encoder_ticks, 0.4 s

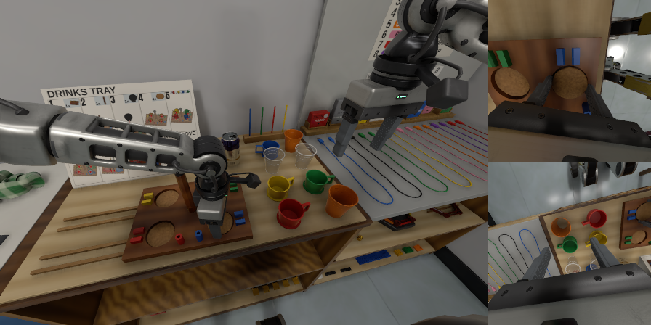R joints 107 71 -82 119 -73 109 -129, 345 -300 242, 0 -1 -100, 0 100 -1, 76. L joints 98 11 -112 102 -85 68 -18, 368 -9 39, -1 0 -100, -96 29 1, 64. Torso joints 343. Base. Head -13 41. Camera 122 -18 444, 73 -16 -66, -22 -98 0
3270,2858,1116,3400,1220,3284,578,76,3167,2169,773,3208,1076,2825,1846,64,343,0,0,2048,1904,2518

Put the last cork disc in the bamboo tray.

3270,2858,1116,3400,1220,3284,578,76,3168,2169,773,3208,1076,2825,1846,76,343,0,0,2048,1904,2517
